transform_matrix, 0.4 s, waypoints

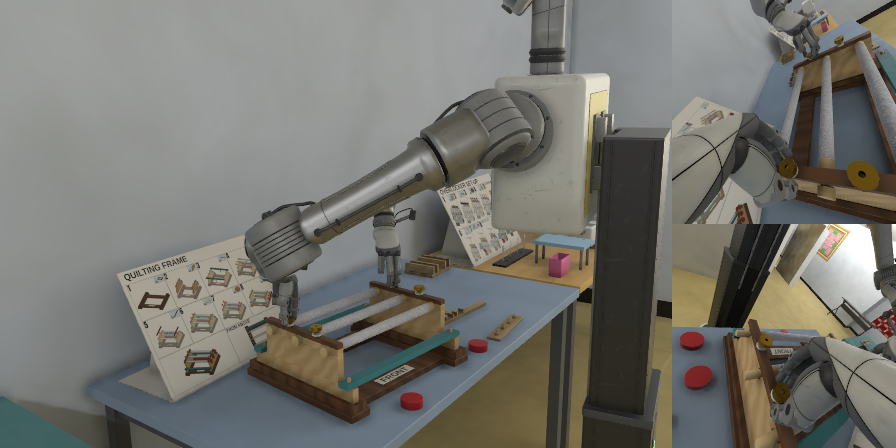R 514 -301 180, 1 0 -100, -49 87 0, 30, tips 15 27 134, 26 74 135, 7 74 135, -11 43 71. L 619 67 180, -1 1 -100, -34 94 2, 31, tips 15 -27 134, 26 -74 136, 7 -74 135, -11 -44 71. Base. Camera -211 1291 739, 48 -85 -22, -87 -49 -3
right matrix: -0.873 -0.488 0.009 0.514 -0.488 0.873 0.004 -0.301 -0.010 0.000 -1.000 0.180; gripper: 0.030; thumb: 0.015 0.027 0.134; index: 0.026 0.074 0.135; middle: 0.007 0.074 0.135; ring: -0.011 0.043 0.071
left matrix: -0.942 -0.336 -0.014 0.619 -0.336 0.942 0.014 0.067 0.008 0.018 -1.000 0.180; gripper: 0.031; thumb: 0.015 -0.027 0.134; index: 0.026 -0.074 0.136; middle: 0.007 -0.074 0.135; ring: -0.011 -0.044 0.071
base: 0.000 0.000 0.000

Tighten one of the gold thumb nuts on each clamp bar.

right matrix: -0.350 -0.937 -0.001 0.514 -0.937 0.350 0.000 -0.299 0.001 0.001 -1.000 0.180; thumb: 0.014 0.027 0.134; index: 0.026 0.073 0.135
left matrix: -0.514 -0.858 -0.004 0.618 -0.858 0.514 0.000 0.066 0.002 0.003 -1.000 0.180; index: 0.026 -0.073 0.136
